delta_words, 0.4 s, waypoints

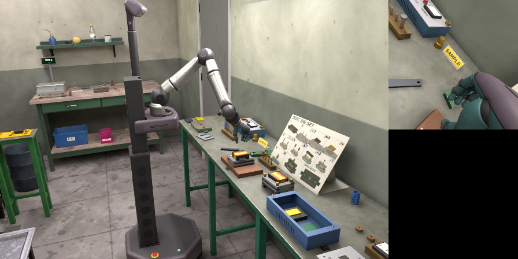R 247 662 1680, -1 100 3, 78 -1 62, 34, tips 15 22 124, 21 71 125, 4 71 125, -13 71 122, -27 73 109. Base. Camera 1625, -1 33 94, 100 4 0

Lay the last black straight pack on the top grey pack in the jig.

R left 17 away 53 ccw 21 close 6t500502500i500500501m500499501r500500500l500500500
